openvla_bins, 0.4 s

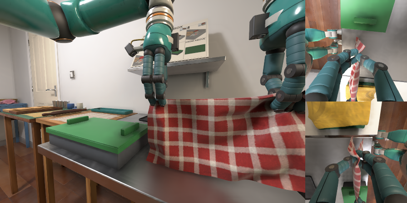R 201 -1 152, -1 100 3, -37 3 -93, 0, tips 0 -6 146, 12 6 148, -12 3 147. L 12 -7 228, -2 100 4, 37 -3 93, 0, tips 0 6 145, 12 -3 146, -12 -2 147. Base. Head 24 4. Camera 158, 0 -100 -7

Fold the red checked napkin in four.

142 155 165 128 128 128 0 128 128 128 128 128 128 128 128 128 142 155 165 128 128 128 1 128 128 128 128 128 128 128 128 128 128 128 128 128 128
